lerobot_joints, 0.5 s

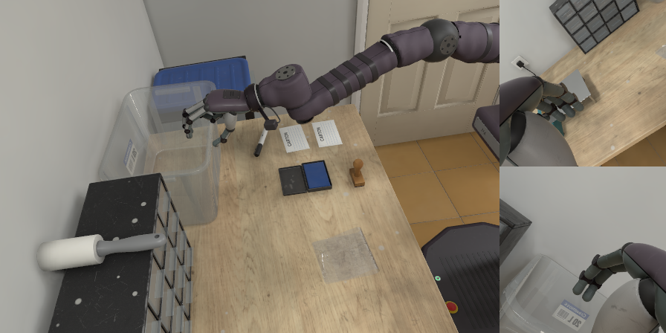R joints -15 69 -7 42 -99 21 92, 970 -59 273, 59 -6 -80, 80 -8 60, 52, tips 15 8 140, 24 76 141, 6 76 141, -9 32 71, -22 32 63. L joints 14 -19 -14 109 -2 48 -35, 376 509 327, 0 0 -100, -100 0 0, 114, tips 15 24 137, 21 -109 141, 4 -109 141, -13 -110 136, -28 -111 118. Torso joints 578. Camera 840 697 897, 3 -71 -70, -99 8 -13
{"right_j1.pos": -15.1, "right_j2.pos": 69.0, "right_j3.pos": -6.9, "right_j4.pos": 41.7, "right_j5.pos": -98.9, "right_j6.pos": 21.3, "right_j7.pos": 91.5, "right_grip.pos": 46, "right_thumb_x.pos": 15.1, "right_thumb_y.pos": 8.5, "right_thumb_z.pos": 139.8, "right_index_x.pos": 23.7, "right_index_y.pos": 75.7, "right_index_z.pos": 140.8, "right_middle_x.pos": 6.5, "right_middle_y.pos": 75.9, "right_middle_z.pos": 140.8, "right_ring_x.pos": -8.8, "right_ring_y.pos": 32.3, "right_ring_z.pos": 70.5, "right_little_x.pos": -22.0, "right_little_y.pos": 32.1, "right_little_z.pos": 62.7, "left_j1.pos": 14.3, "left_j2.pos": -18.8, "left_j3.pos": -13.8, "left_j4.pos": 109.1, "left_j5.pos": -1.8, "left_j6.pos": 47.9, "left_j7.pos": -35.1, "left_grip.pos": 100, "left_thumb_x.pos": 15.0, "left_thumb_y.pos": 24.4, "left_thumb_z.pos": 137.4, "left_index_x.pos": 21.1, "left_index_y.pos": -109.2, "left_index_z.pos": 140.6, "left_middle_x.pos": 4.0, "left_middle_y.pos": -109.3, "left_middle_z.pos": 140.5, "left_ring_x.pos": -12.6, "left_ring_y.pos": -110.0, "left_ring_z.pos": 135.9, "left_little_x.pos": -28.1, "left_little_y.pos": -111.1, "left_little_z.pos": 118.1, "t1.pos": 578.2}

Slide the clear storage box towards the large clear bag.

{"right_j1.pos": -13.3, "right_j2.pos": 70.5, "right_j3.pos": -10.4, "right_j4.pos": 46.1, "right_j5.pos": -120.2, "right_j6.pos": 19.9, "right_j7.pos": 116.1, "right_grip.pos": 35, "right_thumb_x.pos": 15.2, "right_thumb_y.pos": 12.4, "right_thumb_z.pos": 139.8, "right_index_x.pos": 23.7, "right_index_y.pos": 66.2, "right_index_z.pos": 140.8, "right_middle_x.pos": 6.5, "right_middle_y.pos": 66.4, "right_middle_z.pos": 140.8, "right_ring_x.pos": -8.8, "right_ring_y.pos": 31.8, "right_ring_z.pos": 70.4, "right_little_x.pos": -21.9, "right_little_y.pos": 32.2, "right_little_z.pos": 62.9, "left_j1.pos": 14.3, "left_j2.pos": -18.8, "left_j3.pos": -13.8, "left_j4.pos": 109.1, "left_j5.pos": -1.8, "left_j6.pos": 47.9, "left_j7.pos": -35.1, "left_grip.pos": 100, "left_thumb_x.pos": 15.0, "left_thumb_y.pos": 24.4, "left_thumb_z.pos": 137.4, "left_index_x.pos": 21.1, "left_index_y.pos": -109.2, "left_index_z.pos": 140.6, "left_middle_x.pos": 4.0, "left_middle_y.pos": -109.3, "left_middle_z.pos": 140.5, "left_ring_x.pos": -12.6, "left_ring_y.pos": -110.0, "left_ring_z.pos": 135.9, "left_little_x.pos": -28.1, "left_little_y.pos": -111.1, "left_little_z.pos": 118.1, "t1.pos": 578.2}
